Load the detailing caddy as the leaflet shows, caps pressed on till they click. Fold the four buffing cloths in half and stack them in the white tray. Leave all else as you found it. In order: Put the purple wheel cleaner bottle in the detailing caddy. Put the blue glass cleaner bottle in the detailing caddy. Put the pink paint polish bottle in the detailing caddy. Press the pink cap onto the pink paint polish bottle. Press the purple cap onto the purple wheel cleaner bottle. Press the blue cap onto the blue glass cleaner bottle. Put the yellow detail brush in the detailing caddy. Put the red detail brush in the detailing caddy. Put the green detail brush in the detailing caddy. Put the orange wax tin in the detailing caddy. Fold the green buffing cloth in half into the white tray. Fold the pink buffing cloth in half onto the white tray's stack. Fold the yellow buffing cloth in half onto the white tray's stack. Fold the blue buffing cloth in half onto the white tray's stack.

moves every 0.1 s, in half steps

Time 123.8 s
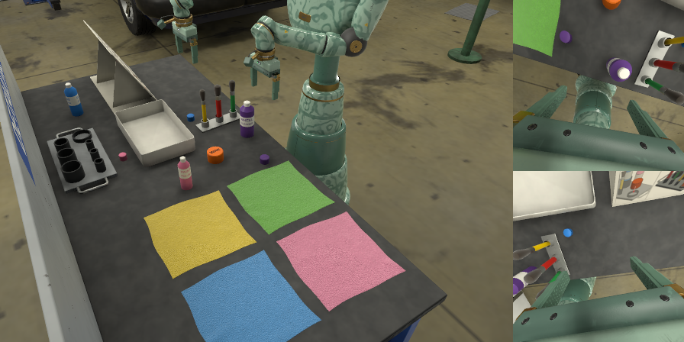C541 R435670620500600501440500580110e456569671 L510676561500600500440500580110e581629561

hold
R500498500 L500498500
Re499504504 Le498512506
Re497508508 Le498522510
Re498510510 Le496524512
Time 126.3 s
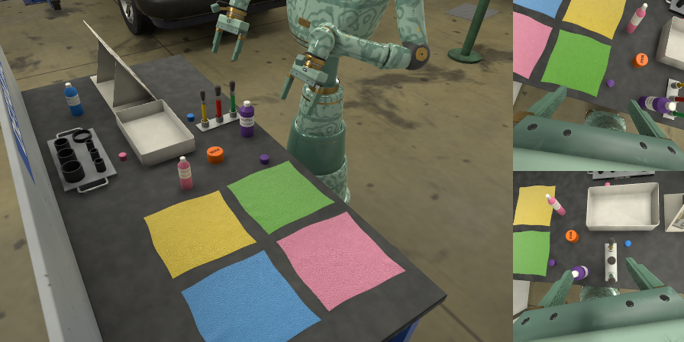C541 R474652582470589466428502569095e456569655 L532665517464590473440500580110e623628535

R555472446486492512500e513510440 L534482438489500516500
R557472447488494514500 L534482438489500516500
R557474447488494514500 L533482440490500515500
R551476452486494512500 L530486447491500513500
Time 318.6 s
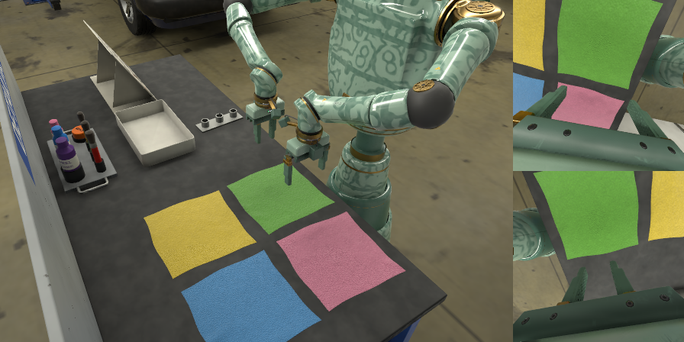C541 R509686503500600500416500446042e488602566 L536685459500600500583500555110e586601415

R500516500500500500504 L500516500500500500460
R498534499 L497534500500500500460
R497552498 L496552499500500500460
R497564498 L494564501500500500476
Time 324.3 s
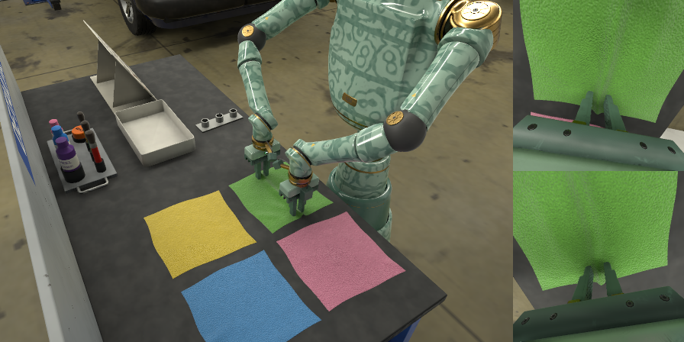C541 R508723501500600500416500445016e499626560 L533723458500600499584501555017e584625428

hold
hold
hold
R497504500500500500494 L503504500500500500494
hold
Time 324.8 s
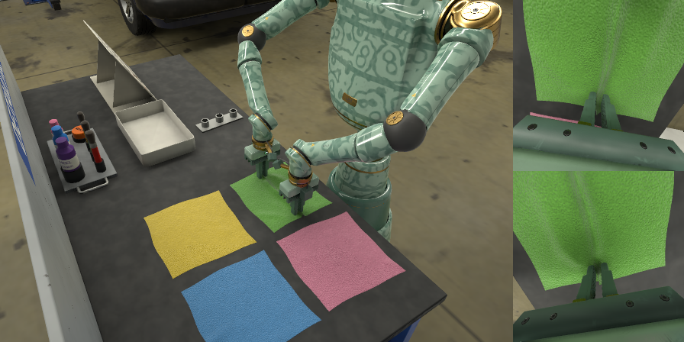C541 R508723501501600500416500445011e499626560 L533723458500600499584500555011e584625428

hold
hold
R497504500499500502494 L501506498501500498495
R497506500499500502494 L501506498501500498495
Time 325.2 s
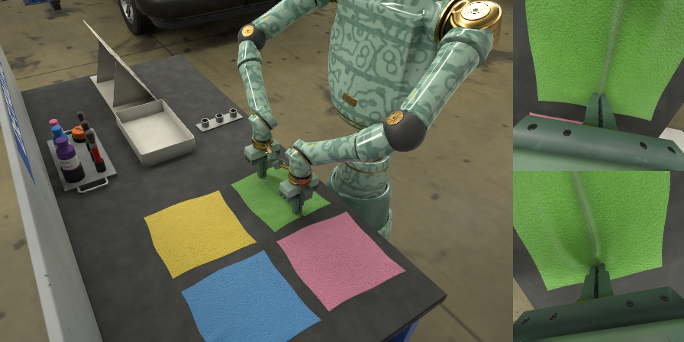C541 R508723501500600500416500445003e499626560 L533723458500600500584500555003e584625428

R499504502 L501506498500500500500
hold
L501504498
R499506502
hold
R499504502 L501506498
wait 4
L501504498
hold
hold
L501506498
hold
hold
R499506502
L501504498
R499504502
L501506498
hold
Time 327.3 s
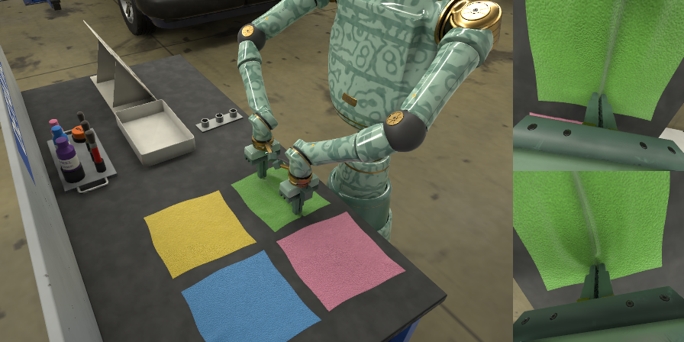C541 R508723501500600499416500445003e499626560 L533723458500600500584500555003e584625428

hold
hold
L501504498
R499506502
hold
R499504502 L501506498
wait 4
L501504498
hold
R499506502
L501506498
R499504502
hold
hold
L501504498
hold
L501506498
R499506502
hold
R499504502
L501504498
hold
L501506498
hold
R499506502
L501504498
hold
hold
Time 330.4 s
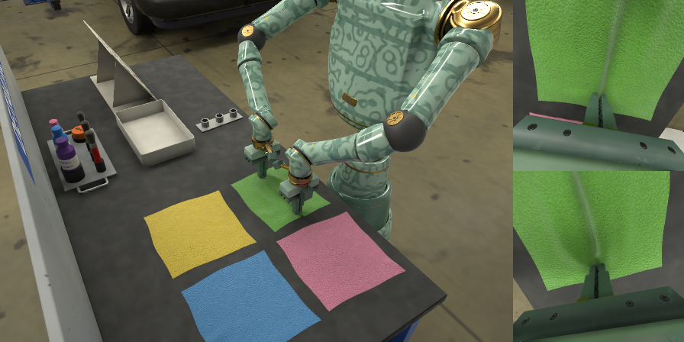C541 R508723501500600499416500445003e499626560 L533723458500600500584500555003e584625428

R499490502 L501490498
R499474502 L501474498
R499454502502502501500 L501454498500500500495
R499440502 L502440501500502500500
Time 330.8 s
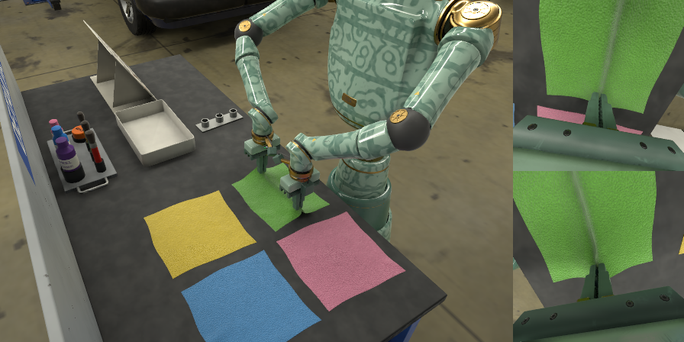C541 R508716501500600500416500446003e496623561 L533715458500600500584500554002e584622425

R498436499 L500436500
R497436498 L498436499
R493438495 L496438495500500500500
R492438494 L493440493499500502500
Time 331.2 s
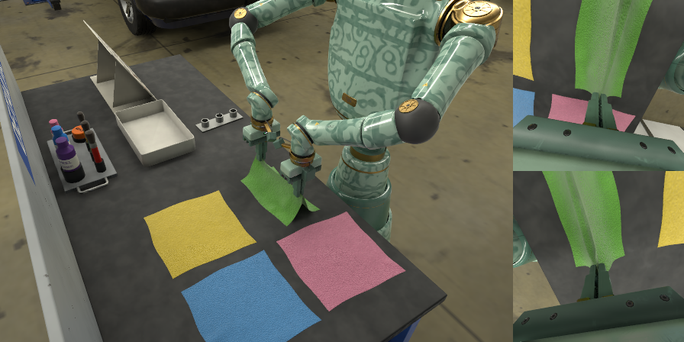C541 R507702500499600500416499446003e492614563 L532702458499600500584501554002e585614420

R487438491500500503500 L487440491
R482440487499500504500 L482440487499500502500
R475448483498500503500 L477446481498500503500
R469452478498500503500 L470450477498500503500
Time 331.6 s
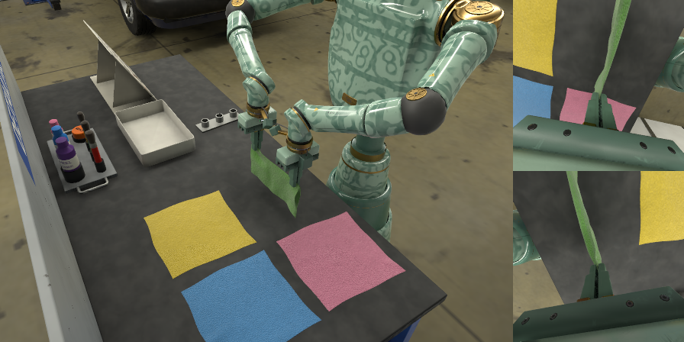C541 R503691498497600499416497446003e490607563 L529690455497600499584503554002e584606417

R462458474498500503500 L464458472497500505500
R459464468497498505500 L457464470497500505500
R454470468 L454470468497500505500
R451472466498500506500 L453474467
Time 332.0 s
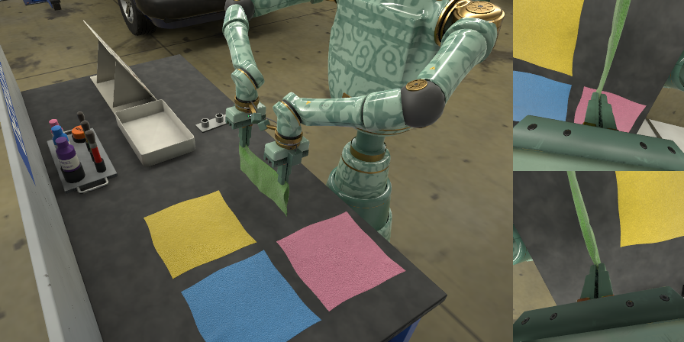C541 R492682490494600497416493446003e489602560 L518682447494600497584507554002e583602418

R453478467 L451478466497500505500
R451482466498500503500 L451482466
R449484464497500505500 L449484464497500505500
R449486464497500505500 L448486463
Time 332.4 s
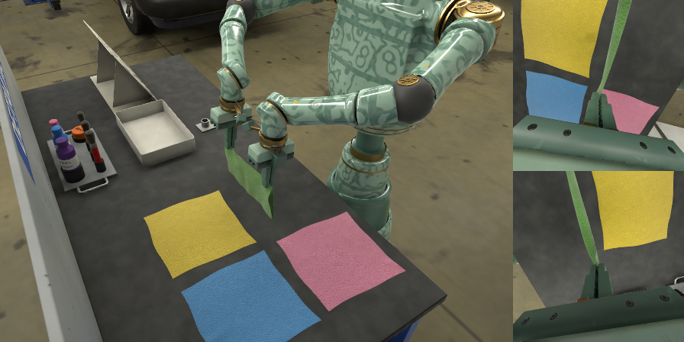C541 R481678482491599495417490446003e491602555 L507678439492600495584510554002e579601421

R449488464498500503500 L448490463497500505500e473496525
R449492464498500503500 L449492464
R454496468 L456494469497500505500
R462498474498500503500 L464496475
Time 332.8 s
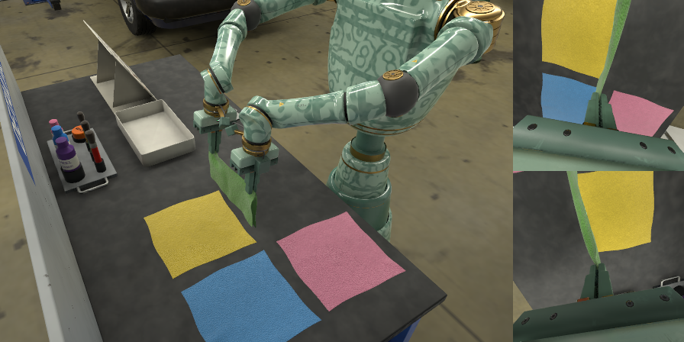C541 R471677475490599494417488446003e494603546 L497676432489599493583513554002e573601427

R472498480 L471498479
R480498486499500504500 L478498487
R490500493
L498500499499498502500
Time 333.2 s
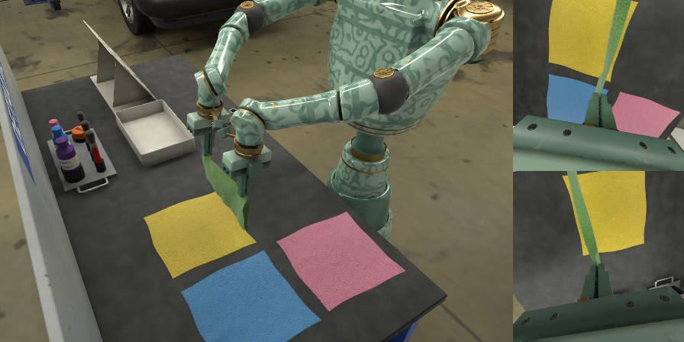C541 R467677472488599493417487446003e497604542 L493676429489599493583513554002e569603431

hold
hold
hold
hold
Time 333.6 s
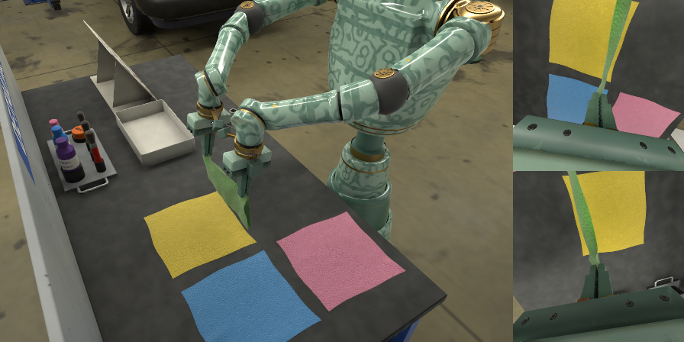C541 R467677472488599493417486446003e497604542 L493676429489599493583514554002e569603431

hold
hold
hold
L502500501
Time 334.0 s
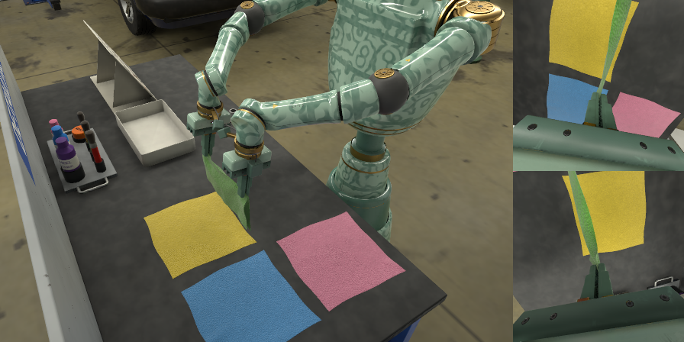C541 R467677472488599493417486446003e497604542 L493676429489599493583514554002e569603431

hold
hold
hold
hold
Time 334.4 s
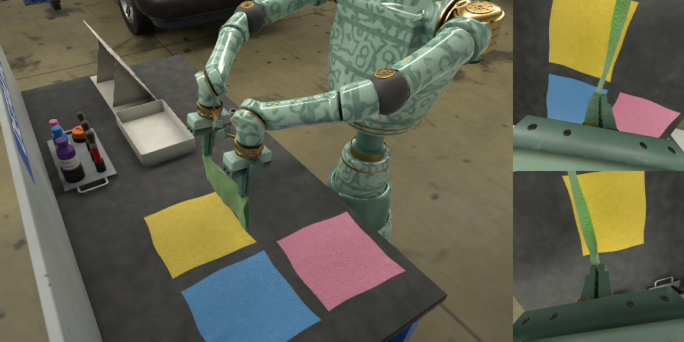C541 R467677472488599493417486446003e497604542 L493676429489599493583514554002e569603431

hold
hold
hold
hold
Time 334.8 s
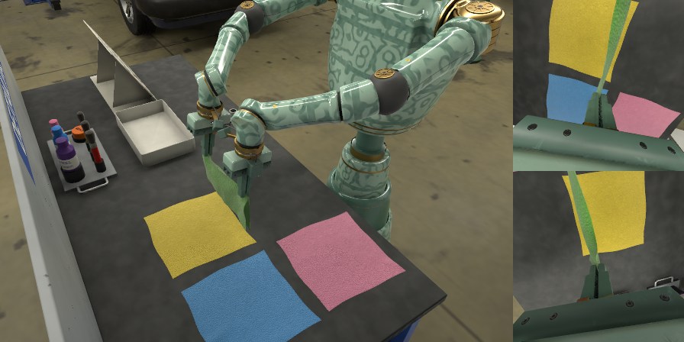C541 R467677472488599493417486446003e497604542 L493676429489599493583514554002e569603431

hold
hold
hold
hold
hold
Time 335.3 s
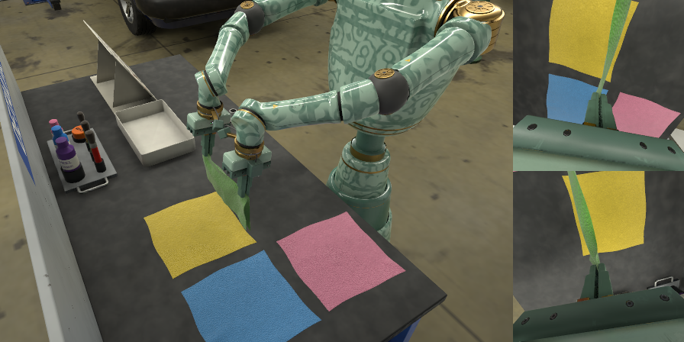C541 R467677472488599493417486446003e497604542 L493676429489599493583514554002e569603431

B501497500
B502490500
B503482500
B504475499
